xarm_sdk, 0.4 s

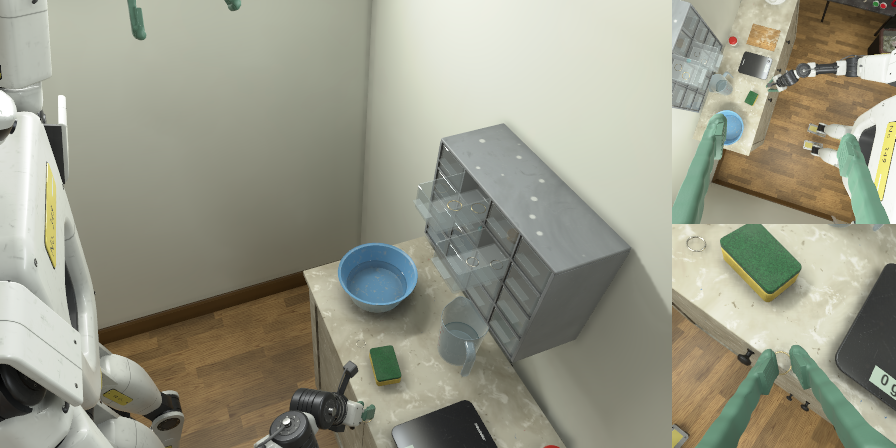R 558 -243 40, 55 17 -82, 65 -70 29, 14. L 360 14 929, 14 -41 -90, -99 -14 -9, 124. Camera 306 -729 1248, 24 65 -72, 94 -35 0
right.set_servo_cartesian([557.9, -243.0, 40.4, 160.3, -29.7, 53.0])
right.set_gripper_position(99)
left.set_servo_cartesian([359.8, 13.8, 928.6, -174.5, -25.2, -84.5])
left.set_gripper_position(850)

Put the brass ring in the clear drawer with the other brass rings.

right.set_servo_cartesian([548.2, -243.4, 41.0, 144.2, -23.0, 68.0])
right.set_gripper_position(109)
left.set_servo_cartesian([360.4, 13.8, 928.3, -174.5, -25.2, -84.4])
